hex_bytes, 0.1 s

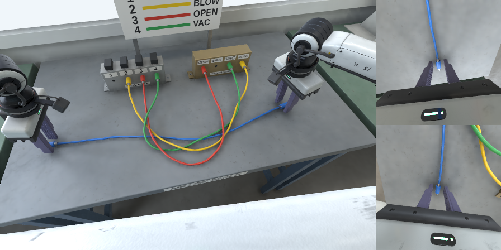R 324 480 394, 23 97 9, -39 1 92, 36. L -407 481 246, -25 97 -4, 15 -1 -99, 36. Base. Head -7 57. Camera 500, 0 84 54, 100 0 0

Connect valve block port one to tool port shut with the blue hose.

800800800800800800B8E800800800800800800B8D800800800800800
